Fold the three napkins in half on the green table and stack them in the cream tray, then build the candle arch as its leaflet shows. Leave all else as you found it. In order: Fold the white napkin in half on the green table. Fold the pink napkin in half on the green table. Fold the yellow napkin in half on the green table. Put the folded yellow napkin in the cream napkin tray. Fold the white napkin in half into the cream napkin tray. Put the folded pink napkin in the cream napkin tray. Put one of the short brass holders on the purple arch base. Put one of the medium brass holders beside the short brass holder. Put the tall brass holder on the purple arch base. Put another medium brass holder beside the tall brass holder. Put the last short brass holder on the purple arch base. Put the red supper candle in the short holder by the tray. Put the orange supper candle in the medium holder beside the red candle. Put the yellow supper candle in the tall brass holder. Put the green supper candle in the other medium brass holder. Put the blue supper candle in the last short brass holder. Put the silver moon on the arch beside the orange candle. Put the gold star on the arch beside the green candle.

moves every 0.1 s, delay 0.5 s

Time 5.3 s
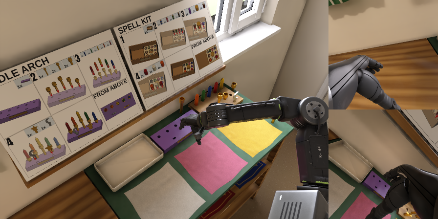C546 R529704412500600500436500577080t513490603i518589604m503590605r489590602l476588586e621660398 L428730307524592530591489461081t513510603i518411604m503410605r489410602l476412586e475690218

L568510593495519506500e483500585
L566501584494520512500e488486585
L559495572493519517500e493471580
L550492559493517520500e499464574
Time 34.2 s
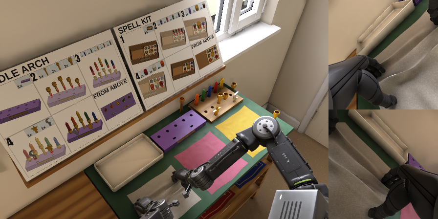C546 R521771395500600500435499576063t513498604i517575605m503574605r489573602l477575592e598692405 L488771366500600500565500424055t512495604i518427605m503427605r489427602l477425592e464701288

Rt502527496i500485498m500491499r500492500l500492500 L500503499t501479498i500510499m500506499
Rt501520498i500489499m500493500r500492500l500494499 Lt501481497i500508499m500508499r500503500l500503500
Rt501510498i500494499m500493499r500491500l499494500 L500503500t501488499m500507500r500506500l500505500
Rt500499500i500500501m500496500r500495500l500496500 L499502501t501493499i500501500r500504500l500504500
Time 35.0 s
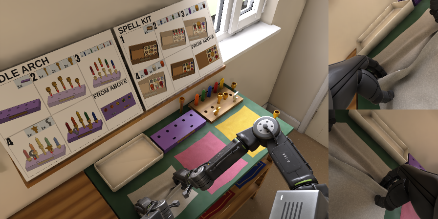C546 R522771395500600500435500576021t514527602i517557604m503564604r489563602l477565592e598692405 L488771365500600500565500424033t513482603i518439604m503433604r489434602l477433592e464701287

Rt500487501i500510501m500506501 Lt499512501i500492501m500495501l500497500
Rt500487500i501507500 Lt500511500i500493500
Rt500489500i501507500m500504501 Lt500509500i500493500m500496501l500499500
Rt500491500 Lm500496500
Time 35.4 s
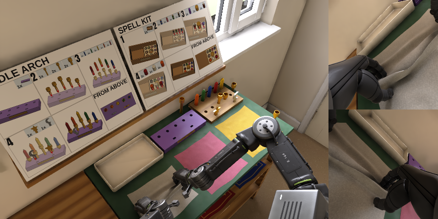C546 R522771395500600500435499576031t513519603i517562605m503565604r489566602l477568592e598692405 L488771366500600500565500424035t513482604i518436605m503434605r489433602l477432592e464701288

Rt500495500i500504500m500502501r500499500 Li500496500m500498501r500501500
Rt500501500i500501500m500501500r500497500l500497500 Lt500497500i500503500m500499500l500501500
R501502499t501518499i499492500m500497500r500496500l500496500 Lt500496500m500500501
Rt502534493i499483499m500492499 Li500504500
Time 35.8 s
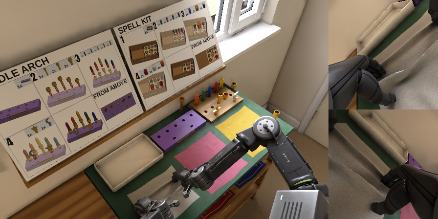C546 R522771395500600500435500576051t513507604i518573605m504570605r489570602l477572592e598692405 L488771366500600500565501424052t513494605i518428605m503431605r489430602l477428592e464701288

Rt504545485i499476497m500488498 Lt500499500i500500499l500501500
R500503500t503533487i500479496m500487498r500495500l500495500 Lt501485499i500506500m500504500r500504500l500504500
Rt501509497m500490499r500490500l500490500 L500502499t502471495i500513499m500508499l500504500
R501502499t498491506i500495499r500488500l500488500 Lt503464491i500517498m500510498r500504500l500504500
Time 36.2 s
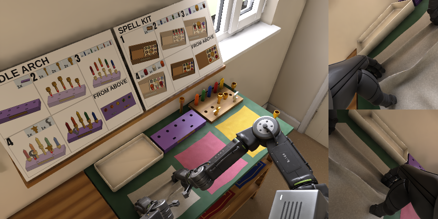C546 R522771395500600500435500576053t513506604i518574605m504569605r489568602l477570592e598692405 L488771366500600500565500424052t512494605i518427606m503431605r489431602l477429592e464701288

Rt498487507i500497500m500496500r500491500l500491500 Lt502476493m500511498r500506500l500506500
Rt498488507i500499501m500497501r500494500l500494500 Lt500495499m500508499r500510500l500509500
R502503498t499491504i500500501m500499501 Lt499507504i500505500m500506501r500510500l500509500
R502503498r500497500l500498500 L502502499t499510504i500502500m500503501r500507500l500507500
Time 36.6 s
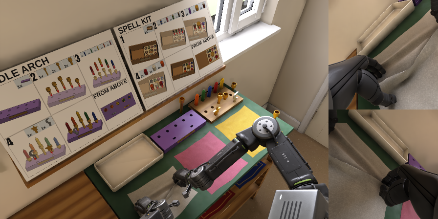C546 R521771395500600500435500576000t516547594i517555604m504556603r489564602l477565592e598692405 L488771366500600500565500424045t512490605i518432605m503432605r489433602l477432592e464701288

Rt500496501l500498500 L501502499t499508503i500501501m500502501r500505500l500505500
Rt500497501i500501500r500498500 Lt499505502r500504500l500504500
Rt500497501 Lt499511502i500496501m500494501r500493500l500493500
R501503499t500497501i501501501m500500501 Lt499515502i500489501m500486501r500490500l500489500
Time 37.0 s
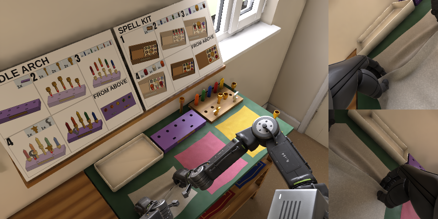C546 R521771395500600500435499576007t513534602i517554604m504552604r489552602l476553592e598692405 L488771366500600500565500424006t514462599i518444604m503444603r489442602l477440592e464701287

R500500500500500500500 L500500500500500500500t500517501i500484500m500481500r500486500l500486500
Lt500517501i500483500m500482500r500489500
Lt500515500i500486499m501487499l500494500
Ri500501500 Lt500513500i500498500m500497500
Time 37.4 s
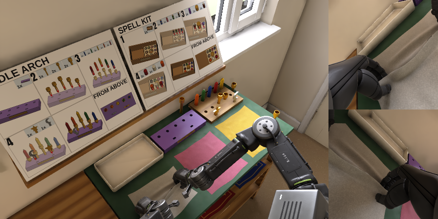C546 R521771395499600501435499576011t513530603i517555604m504552604r489549602l476551592e598692405 L488771366500600501565501424016t513474603i518444605m503446605r489447602l477445592e464701287

Rl501499500 Lt500511500i500504501m500505501
Li500506501m500507501
L501500499
Lt500496500m500506500
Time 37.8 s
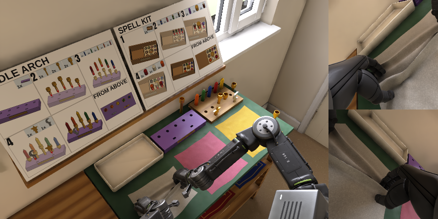C546 R521771395499600501435499576013t513527604i518554605m504552605r489549602l476551592e598692405 L488771366500600501565501424046t513486604i518428605m503427605r489433602l477432592e464701287

Lt500493501m500506500
hold
Lt500496500m500505500
hold
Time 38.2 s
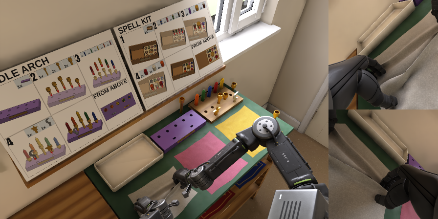C546 R521771395499600501435499576013t513527604i518555605m504552605r489549602l477550592e598692405 L488771366499600501565501424056t513497604i518430606m504427605r489431602l477429592e464701287

Lt500496500
Lt500497500
Li500501500r500501500
R501501499t500506499i500497500m500498500 Lt500495500i500502500m500502500r500505500l500505500
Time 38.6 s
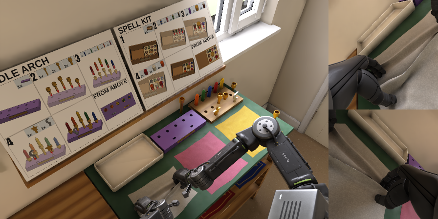C546 R521771395499600501435499576013t513527604i518555605m504552605r489549602l477550592e598692405 L488771366500600501565501424049t513493605i518431606m504432605r489431602l477429592e464701287

Rt501514495i500493498m500496498 Lt500488499i500506499m500504499r500506500l500507500
R501502499t502521492i499489497m500494498r500499500 L500502499t501483498i500509499m500506499r500506500
Rt502514494l500499500 Lt501486498r500504500l500504499
Rt501507498i500495499m500496499r500498500 L500502500t501491499m500504500r500505500l500505500
R501502500t501503499i500496499m500497499 Lt500496499m500503500r500506500l500505500
R501503500t500500501i500498500m500497500r500498500l500499500 Lt500498500m500503500l500504500
Rt500498501i500499500m500498500l500498500 Lt500499500r500503500l500503500
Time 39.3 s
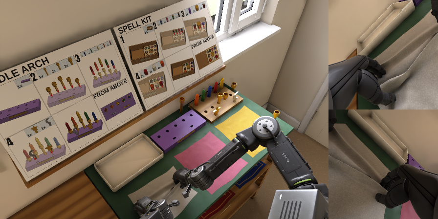C546 R521771395499600501435499576002t513536601i518551604m504550604r489549602l477550592e598692405 L488771366500600500565500424040t513487605i517435605m504435605r489436602l477435592e464701287

Rt500497501 Lt500499500
R501502499t500497501i500501500r500499500 Li500499500r500501500
Rt500497501 Lt500500501m500499500r500499500l500499500
Rt500497502 Lt500503501i500496501m500496501r500494500l500494500
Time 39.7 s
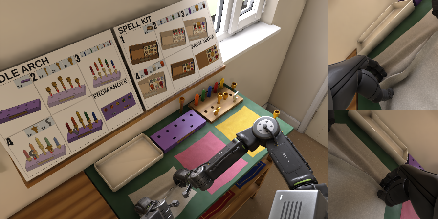C546 R521771395499600501435499576000t513537601i517551604m503550604r489548602l477549592e598692405 L488771366500600500565500424028t513481604i517441605m504440605r489442602l476440592e464701287

R501503499t500497501i500502501 Lt500505501i500495501m500494501r500490500l500490500
Rm500500501 Li500495500m500494500r500491500l501491500
R501502499r500499500 Lt500506500
Lt500507500i500498500m500496500
Rt499497501 Lt500508500m500499500
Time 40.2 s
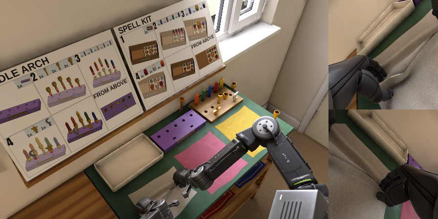C546 R521771395499600501435499576003t513533603i517550604m503549604r489546602l477547592e598692405 L488771366500600500565500424029t512482604i517440605m504441605r489444602l476442592e464701287

Lt500505500i500501500m500501500r500502500
Lt500498500i500501500r500505500l500505500
Lt501491499i500504500m500502500
Lt501484497i500508499m500503499
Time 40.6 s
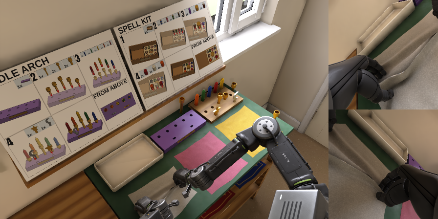C546 R521771395499600501435499576004t513533603i517550605m503549605r489545602l477547592e598692405 L488771366500600500565500424036t512483604i518434605m504434605r489434602l477432592e464701287

Rm500499500 Lt502481495i500510498m500504499r500502500
Rl500499500 Lt502478493i500515497m500507499r500503500l500502500
Lt501488497i500512498r500503500l500503500
L501501499t500499501i500506500r500504500l500505500
L501502499t499507504i500500501r500505500l500506500
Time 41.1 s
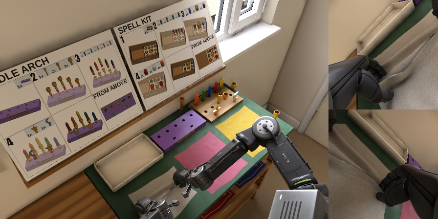C546 R521771395499600501435499576005t513532604i517551605m503549605r489545602l477547592e598692405 L488771366500600501565501424029t513477603i518435605m504436605r489439603l477437592e464702287

Lt499508504i500499501m500503501r500505500l500505500
Lt499507503i500498501m500502501
Lt499506502m500501501r500501500l500501500
L501501499t499508502i500495501m500500501r500497500l500497500
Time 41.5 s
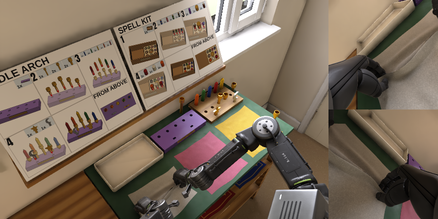C546 R521771395499600501435499576004t513532604i517551605m503549605r489545602l477546592e598692405 L488771366499600501565501424003t514460598i518448603m504441604r489441603l477439592e464702287

Lt500512502i500494501m500499501r500494500l500494500
Lt500512502i500494501m500498501r500494500l500494500
Lt500512501i500495501
Lt500512501i500495501
